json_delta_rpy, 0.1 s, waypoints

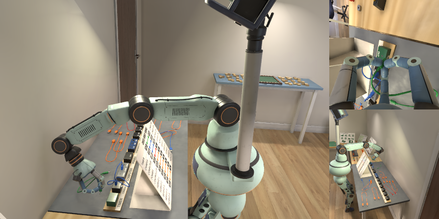R 503 225 89, -61 13 -78, 72 -30 -62, 7, tips 0 -13 132, 7 4 130, -11 8 132. Base. Camera 190 1021 843, 6 -91 -41, -100 -8 4

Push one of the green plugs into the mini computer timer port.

{"arm": {"position": {"x": -17.6, "y": -5.6, "z": 11.7}, "rotation": {"roll": -17.5, "pitch": 3.4, "yaw": -14.2}, "grip": 0.00, "thumb": {"thumb_x": 0.0, "thumb_y": 8.0, "thumb_z": -6.0}, "index": {"index_x": -7.0, "index_y": -4.0, "index_z": -5.0}, "middle": {"middle_x": 10.0, "middle_y": -8.0, "middle_z": -8.0}}, "base": {"forward": -0.3, "left": 0.4, "turn_left": 0.0}}
